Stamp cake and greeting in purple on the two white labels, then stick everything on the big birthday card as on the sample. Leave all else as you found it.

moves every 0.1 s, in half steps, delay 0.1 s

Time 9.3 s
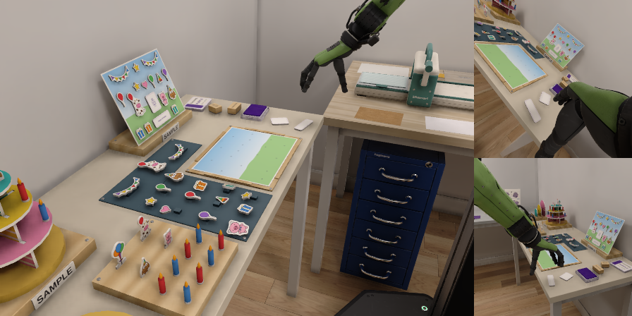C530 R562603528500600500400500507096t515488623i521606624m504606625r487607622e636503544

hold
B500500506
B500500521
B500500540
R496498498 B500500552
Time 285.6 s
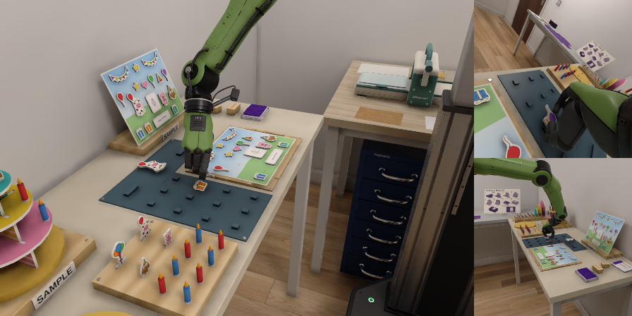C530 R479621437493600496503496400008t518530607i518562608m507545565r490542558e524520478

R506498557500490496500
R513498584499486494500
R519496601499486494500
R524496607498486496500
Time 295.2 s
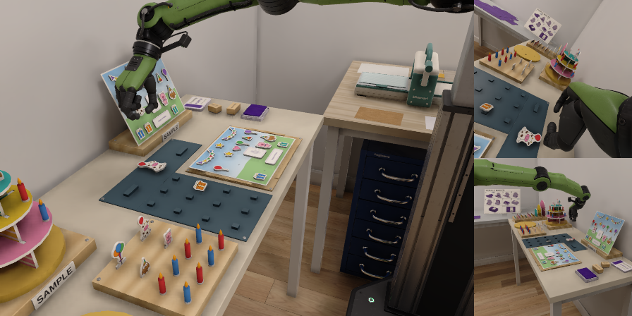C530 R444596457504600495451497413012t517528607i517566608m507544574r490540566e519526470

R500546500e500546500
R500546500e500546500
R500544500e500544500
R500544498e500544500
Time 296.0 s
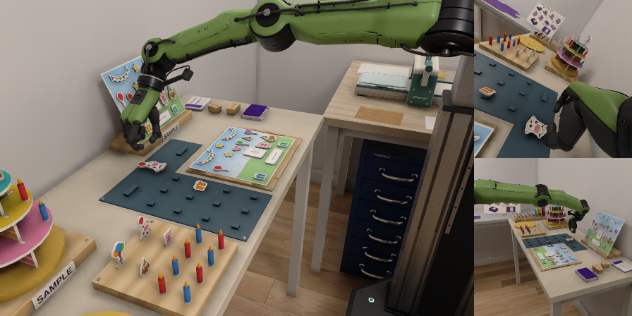C530 R444615457504600495451497413012t517528607i517566608m507544574r490540566e519546470

R500534500e498542498
R500522500e498532498
R500510500e500516498
R502502500500500500500
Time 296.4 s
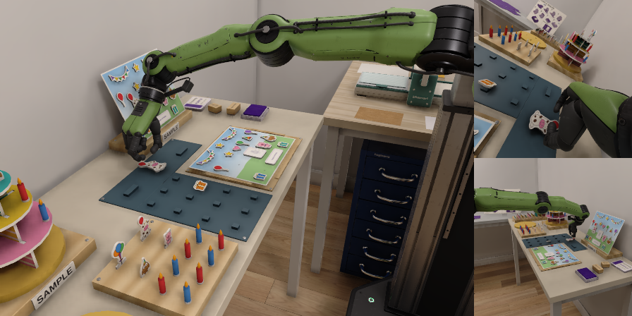C530 R444622457504600495451497413012t517528607i517566608m507544574r490540566e519554469

hold
hold
hold
R508502499498498496500t499493500i499507499
R516502500497498494500
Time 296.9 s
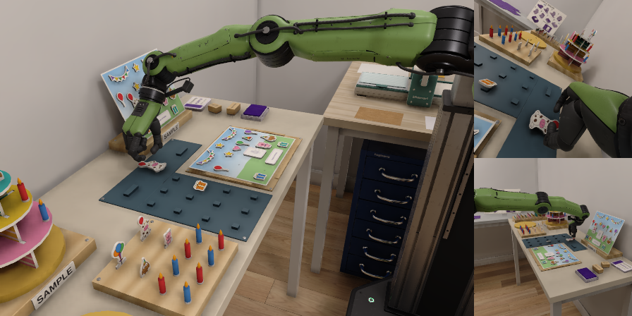C530 R445622457504600495451498413013t517528607i517566608m507544574r490540566e519554469

R516504500497498494500t500494500
R510508499i500502500
R506510499
R502512498
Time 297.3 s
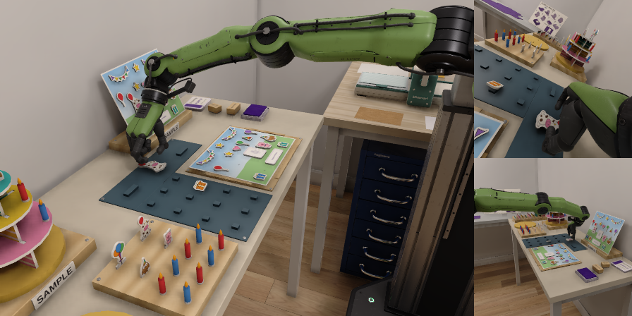C530 R447623457508599493452498412023t517521607i517573607m507544574r490540566e519555470

R502512500500502502500
R500514500
R500514500500502502500
R500514500
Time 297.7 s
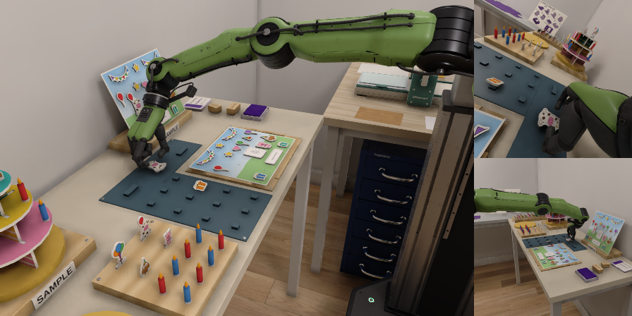C530 R447626457507599493451497413023t517520607i517573607m507544574r490540566e520556471

R500512500
R500510500502500502500e502502502
hold
R502502498
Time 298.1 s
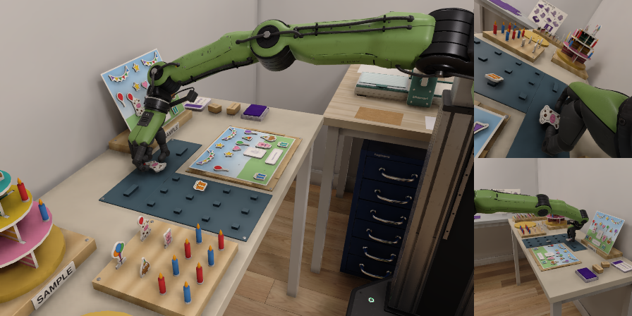C530 R447628457506600493451497413023t517520607i517573607m507544574r490540566e520557471

hold
R500500500
hold
hold
R500496500t500504500i500496501
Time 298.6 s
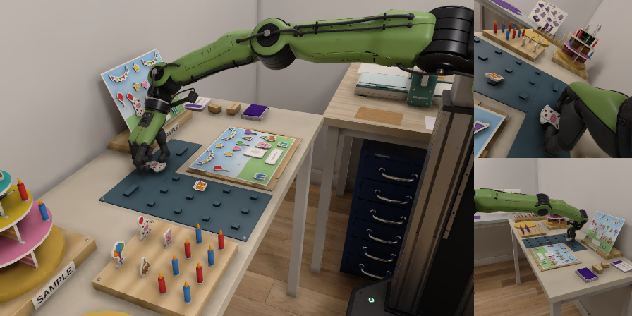C530 R447628457506600494451497413023t517520607i517573607m507544574r490540566e520556472

Rt500505500
Ri500495500
Ri501495500
Rt500502500i501495500
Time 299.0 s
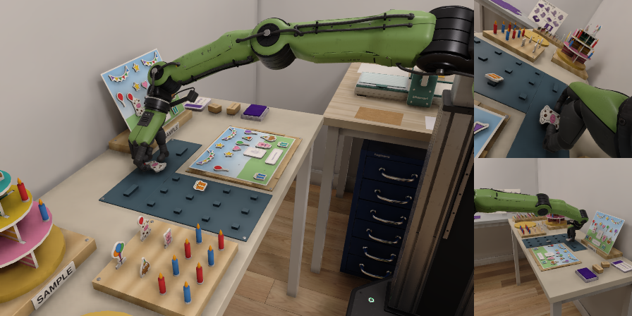C530 R447628457506600494451497413017t517525607i517569608m507544574r490540566e520556471

Ri501495500
Rt500503500i500495500
Rt500500499i500498499
Rt501503498i501496498m500500497r500500497
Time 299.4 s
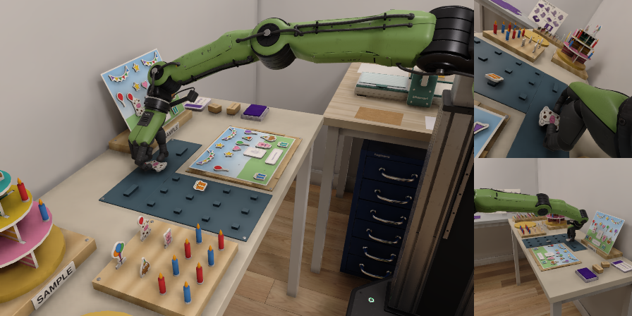C530 R447628457506600494451497413014t517526607i518565609m507544574r490540566e520556471

R500500500
Rt501505498i501495498m500500497r500500497
Rm500500497r500500497
Rt499504498m500500497r500500497
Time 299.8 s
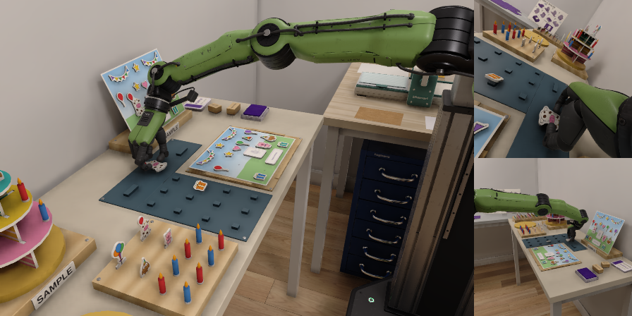C530 R447628457506600494451497413013t518526607i518565608m507544571r490540563e520556471

Rm500500497r500500497
hold
R500494500m500500497r500501498
R500486500e500486500
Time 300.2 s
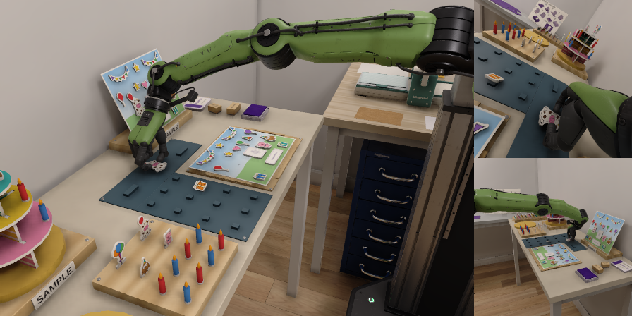C530 R447628457506600494451497413013t517527607i518565609m507544567r490540560e520556471

R502474500e500474500
R502464498m500501499r500501499e500462502
R502456500e500458500
R502450500e500454498
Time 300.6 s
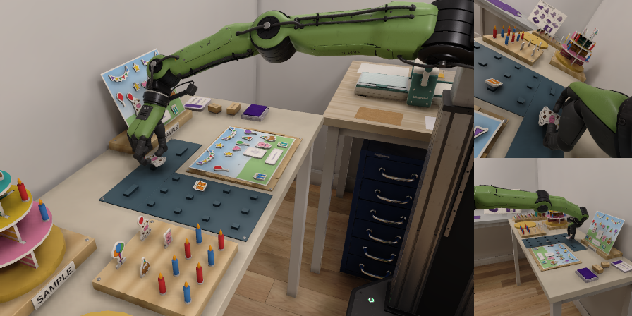C530 R447623457506600494451497413013t517527607i518565609m507544565r490542558e520551471

R502444500e498452498
R502446498500502500500e498454498
R502450498e500454498
R502454498e500456500
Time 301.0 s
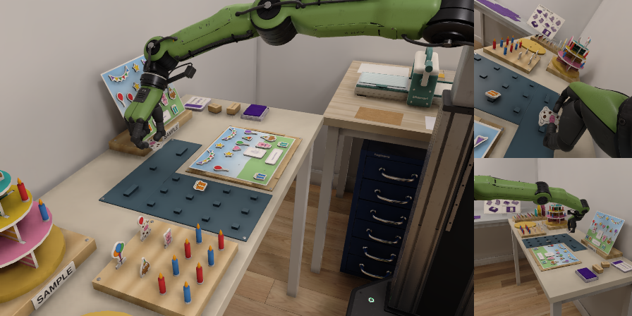C530 R447612457506600493451497413013t517527607i518565609m507545565r490542558e520541471

R502450500e500454500
R502450500e500454500
R502452500e500454500
R504454498e500456500
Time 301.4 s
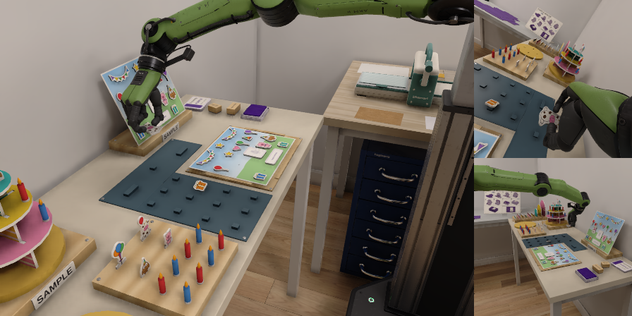C530 R447601457506600493450497413013t517527607i518565609m507545565r490542558e520531471

R504454498e500456500
R502452498e500454500
R502454500e500456500
R502452500e500454500
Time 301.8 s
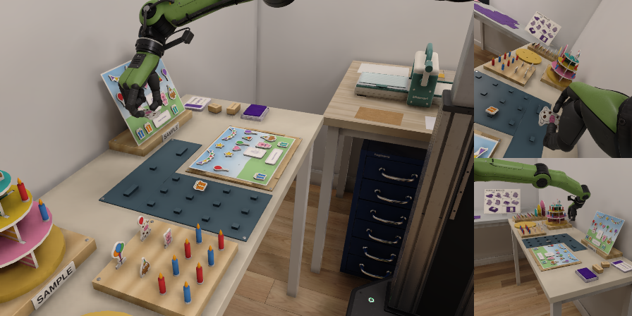C530 R447592457507600493450497413013t517527607i518565609m507545565r490542558e520521471

R504452500e500454500
R502452498e500454500
R502452498e500454500
R502452498e500454500
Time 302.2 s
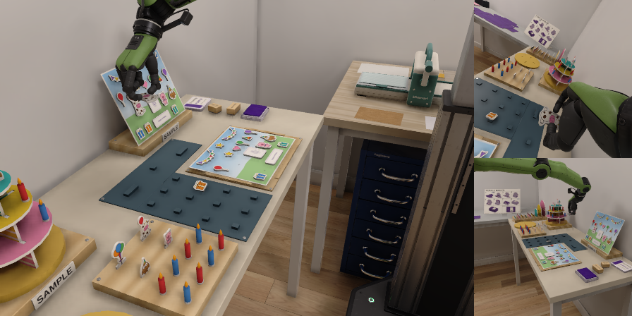C530 R447582457506600493450497413013t517527607i518565609m507545565r490542558e520511471

R502456500e500456500
R502462500e502458502
R502472500e502466502
R502484500e500482500
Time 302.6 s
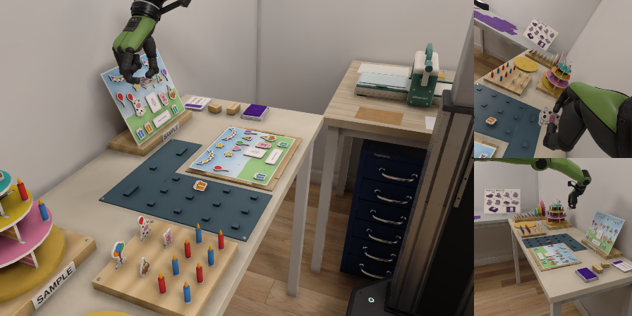C530 R447572457506600493450497413013t517527607i518565609m507545565r490542558e520501471

hold
hold
R516524502500496498500
R536550504500494496500
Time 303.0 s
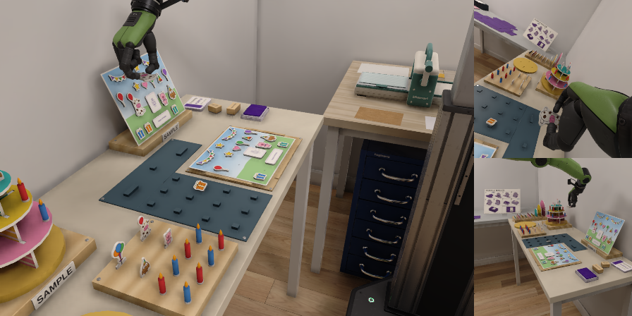C530 R447571457506600493450497413013t517527607i518565609m507545565r490542558e520499472

R554574506499492494500
R562584507499492494500
R570588506499492494500
R574584504499492494500
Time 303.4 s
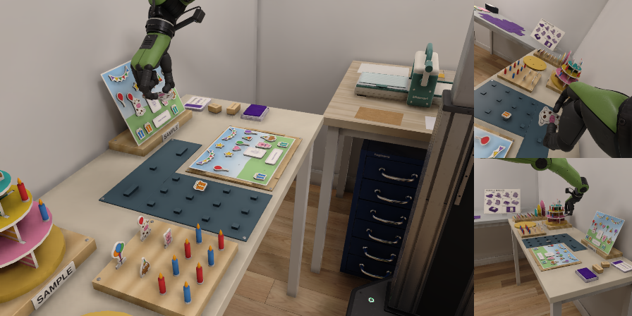C530 R457585458510599493455499411014t517527607i518565609m507545565r490542558e523503476

R578582505501492494500
R580578505500494496500
R584576505500494496500
R586572506500494498500
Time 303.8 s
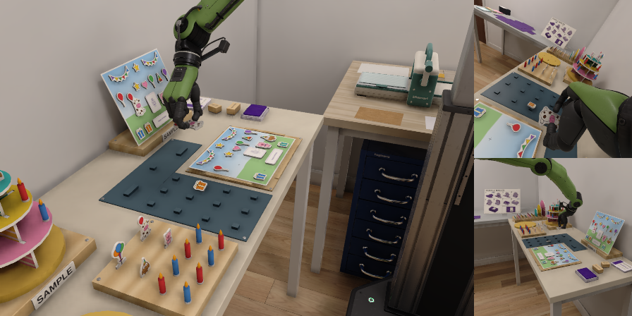C530 R474603459514599494459500409014t517527607i518565609m507545565r490542558e528508483

R588568506
R588562504500496500500
R576550502
R556534502500498500500
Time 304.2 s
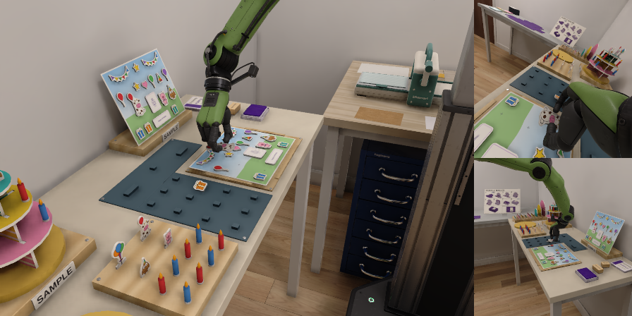C530 R492618460515599494463500407014t517527607i518565609m507545565r490542558e535514490

R530518501
hold
hold
R500498500
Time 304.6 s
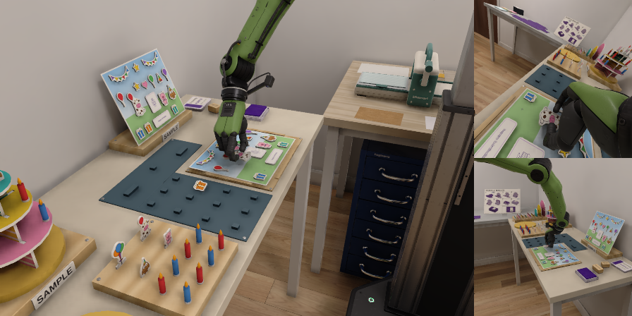C530 R500623460515599494463500407014t517527607i518565609m507545565r490542558e538516493

hold
hold
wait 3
R504508500502506500500
R506516501502510502500
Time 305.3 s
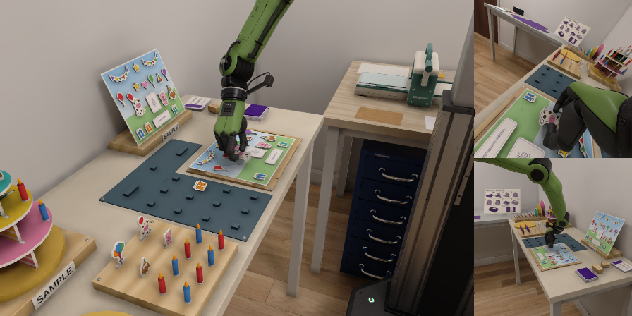C530 R500623460515599494463501407014t517527607i518565609m507545565r490542558e538516493

R504520500502510504500
R500518500499508506500
R500516498499504506500
R500512500499502506500
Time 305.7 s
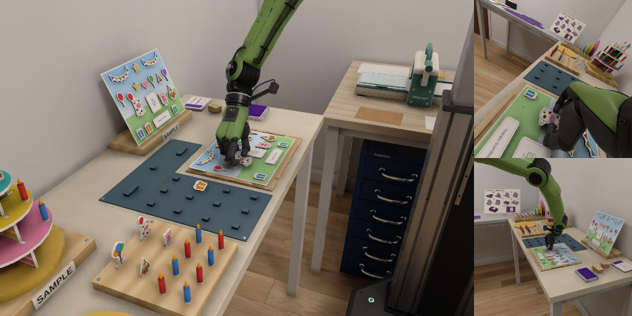C530 R500627460512599494457500410014t517527607i518565609m507545565r490542558e540518494

R500508500500502504500
R500504500
R500502500
hold
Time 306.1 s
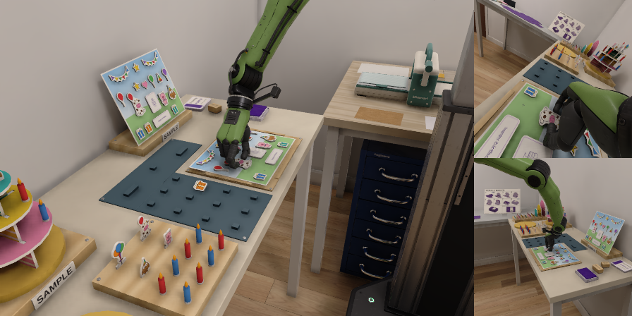C530 R500628460510599494456499410014t517527607i518565609m507545565r490542558e542521495

R500502500
hold
R500502500500500500500
hold
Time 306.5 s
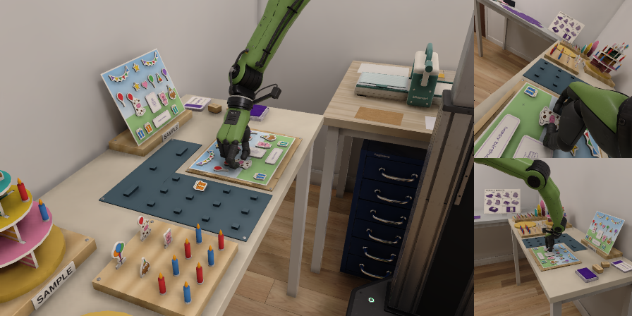C530 R500628460509599494456498410014t517527607i518565608m507545565r490542558e542521495

hold
R502504500500500500500t500502499i500497499
Rt500500501i500499500
Rt500498500i500501500
R500500502t500496500i500503500
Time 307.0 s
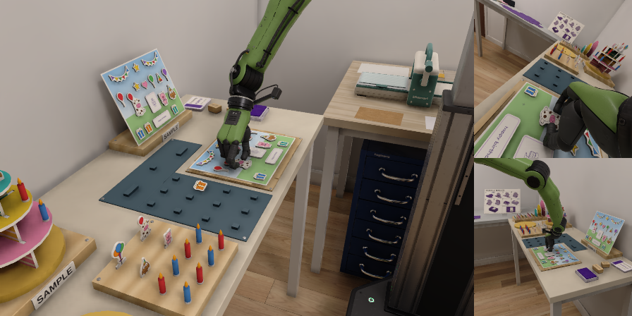C530 R500629460509599493456498410014t517527607i518565608m507545565r490542558e542521495

R502494502500498496500t500496500
R502488500
R504488502503498494500t500501500i500502500m500499503r500499502
R505490509505496494500m500499505r500499505
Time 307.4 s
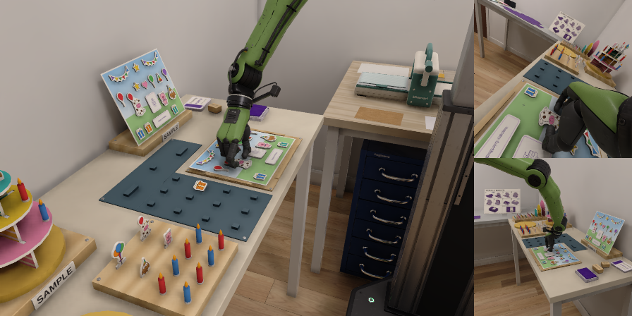C530 R501627461511599494457499410019t517522607i518568608m507545565r490542558e542520495

R508494519505496494500m500499507r500499506
R511498525507498495500t500501499m500500506r500499505
R510502519506500499500r500499503
R505506509504502502500m500500502r500500502
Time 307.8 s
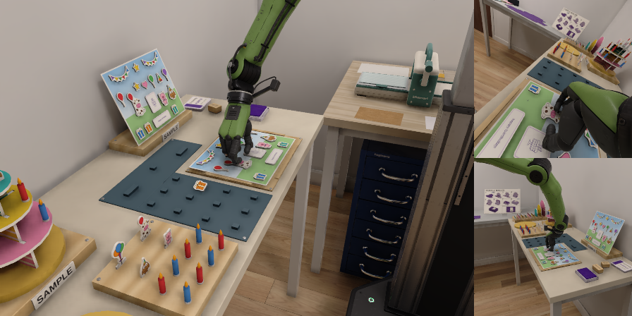C530 R503626465515599498458505409018t517524607i518570608m507543572r490540564e540517495

R502506500i499499500
Rr500500501
R500502498
R500502500500500502500
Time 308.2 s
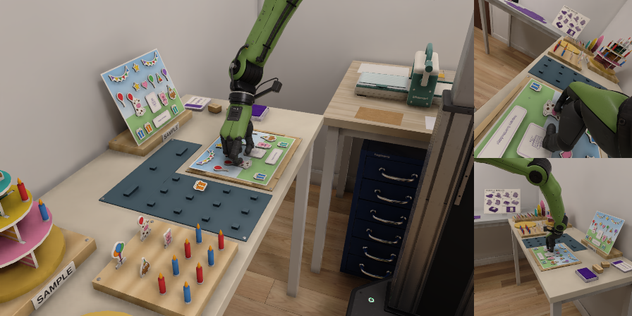C530 R503627465513599499457505410017t517525606i517569608m507543574r490540566e541517495

R500502500
R502502500
R502504500500502500500
Ri500501500
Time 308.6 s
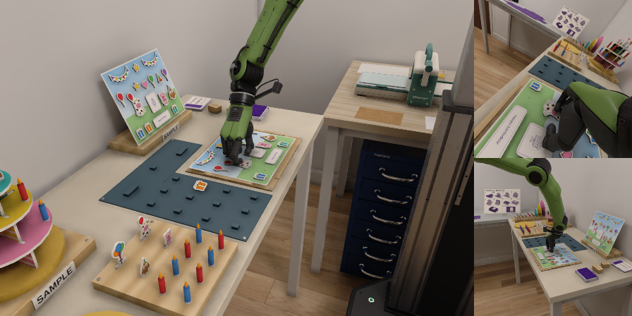C530 R503628465512599499457504410017t517525606i517569608m507543574r490540566e541518495

hold
hold
R500492500500498496500
R500482500501496492500
R496472498501494488500
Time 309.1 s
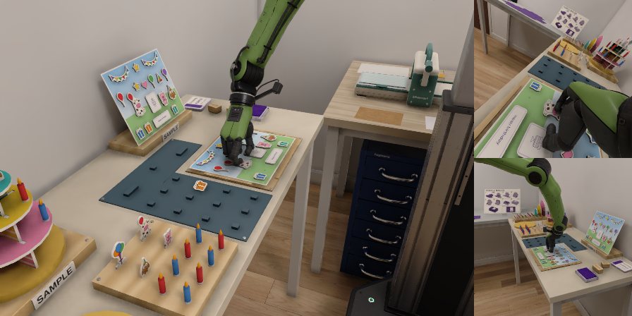C530 R503627465513599498457504410017t517525606i517569607m507543574r490540566e541518495

R489466491501496488500
R463472474505508494500
R437482455509522505500
R428490444511530511500
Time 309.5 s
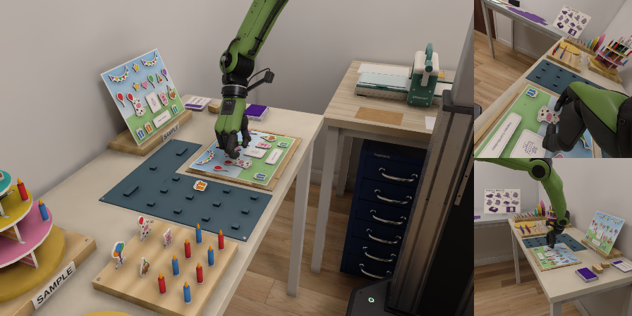C530 R499622463520598500458509410017t517525606i517569608m507543574r490540566e535512492

R432492446512534515500
R443496453510534519500
R454498459510534521500
R467500468508532521500
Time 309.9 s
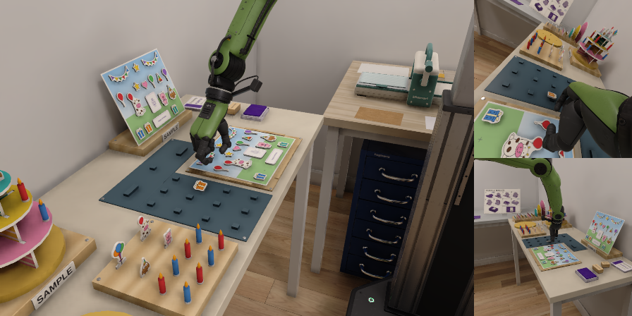C530 R485620452511599505437511423017t517525606i517569608m507543574r490540566e530510486

R477500473507532523500
R484500478507532523500
R490500481507532523500
R496500483507532523500
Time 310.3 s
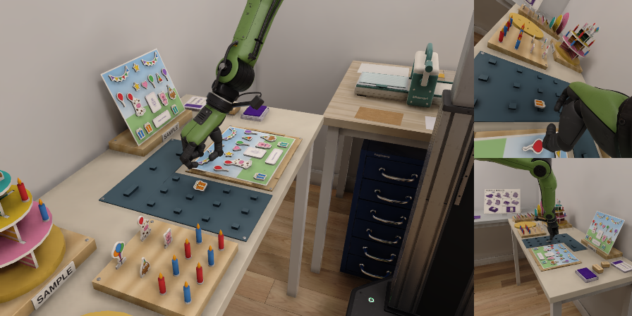C530 R479620446497599510420504441017t517525606i517569608m507543574r490540566e530511486

R498498486508532521500
R500498486508534519500
R500498486510534517500
R500498486510536515500
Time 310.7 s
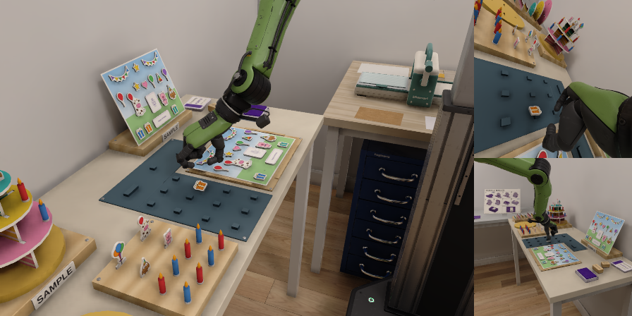C530 R478620444485597517408493462017t517525606i517569608m507543574r490540566e535520487

R499496488511536511500
R499496488511536509500
R499496488511538505500
R497496488512538503500
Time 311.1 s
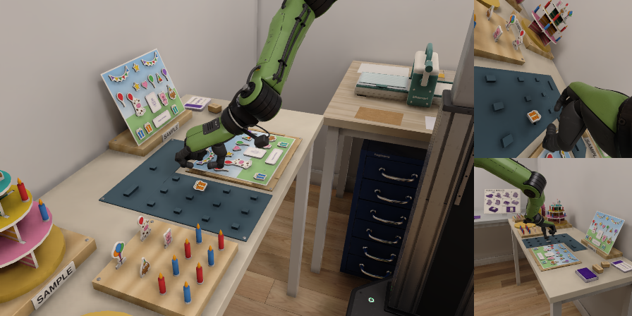C530 R478619441483594529402486486017t517525606i517569608m507543574r490540566e540533484

R497494490512538501500
R497492490510538499500
R497490492510538497500
R499490494509538495500
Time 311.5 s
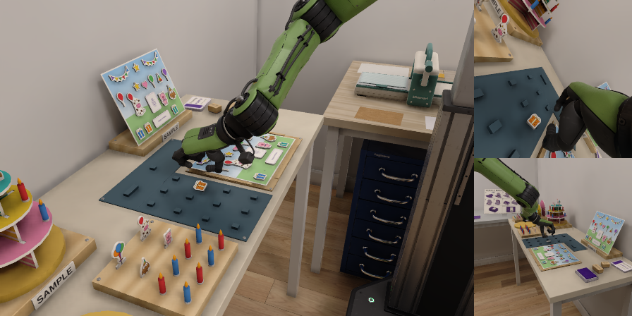C530 R478618439492591540402486513017t517525606i517569608m507543574r490540566e543544473

R500490496509536495500
R500490496506528497500
R502490496504520496500
R502494498502512498500
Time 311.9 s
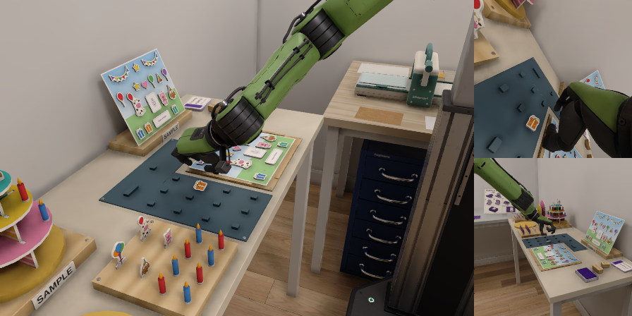C530 R478616438506589545408488536017t517525606i517569608m507543574r490540566e542549462

hold
hold
hold
R500504500
R500516500e500516500
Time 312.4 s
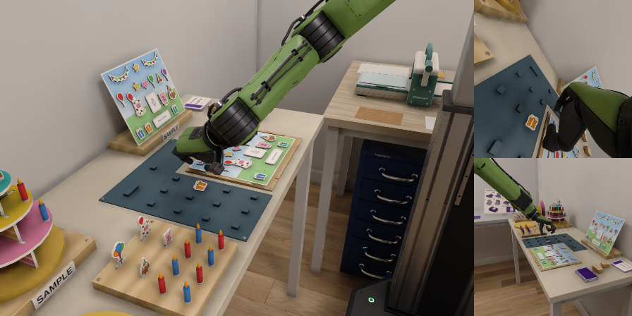C530 R478616438509588546410488541017t517525606i517569608m507543574r490540566e542550460

R500528500e500530502
R500530500e500534502
R500520498e500522500
hold
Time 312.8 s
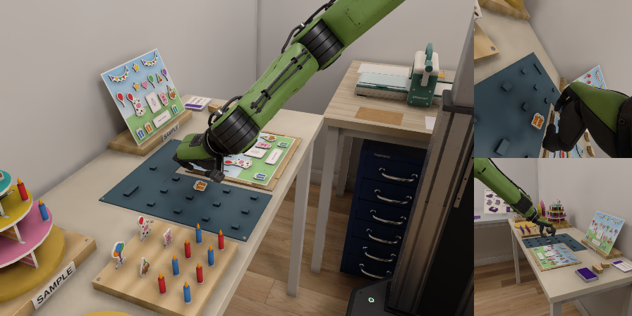C530 R478620438509588546410488541017t517525606i517569608m507543574r490540566e542554460

hold
hold
hold
R500502500t500499500i500501500
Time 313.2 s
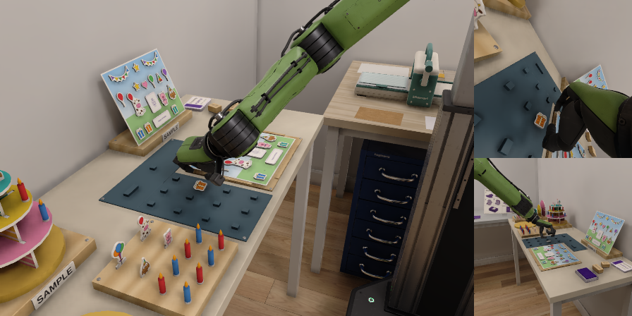C530 R478621438509588546410488541017t517525606i517569608m507543574r490540566e542555460

R501512494501500494500t499497500i499503500
R501522488499500488500
R501526488i500502500
R501522494496500496500
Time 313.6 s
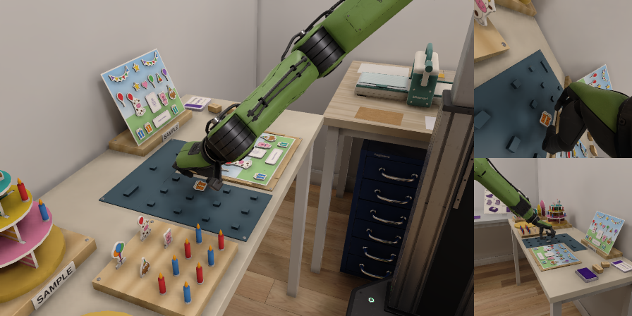C530 R479625436514588546409493541021t516522606i517572608m507543574r490540566e542557457

R500516500
R500510502
R500504500
R500502498500500500500
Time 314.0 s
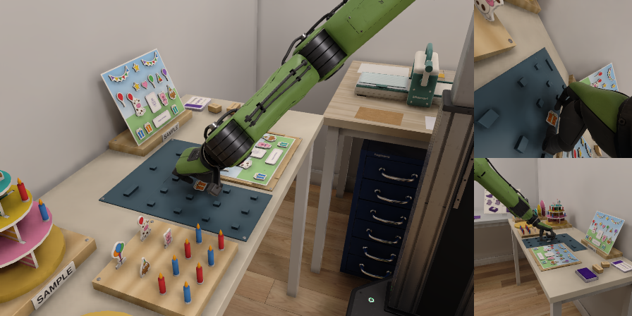C530 R479628436515588544409495541021t516522606i517573608m507543574r490540566e542558455

R500502498
hold
hold
hold
Rt501505500i501495500
